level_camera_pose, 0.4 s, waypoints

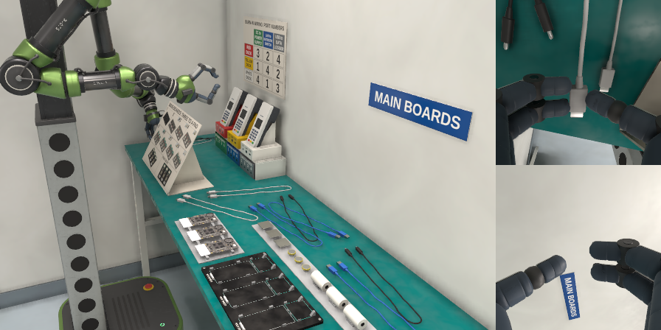R -96 291 1453, 91 -19 36, -18 -98 -7, 21, tips 0 -20 129, 12 18 130, -12 18 130. L -452 703 2045, 0 100 0, 58 0 -82, 12, tips 0 15 129, 12 -14 130, -12 -14 130. Base. Camera 1557, 0 38 93, 100 0 0
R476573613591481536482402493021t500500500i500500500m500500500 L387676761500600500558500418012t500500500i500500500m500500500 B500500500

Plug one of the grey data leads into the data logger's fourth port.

L393671764500600500558500418000t500494497i500505498m500504498
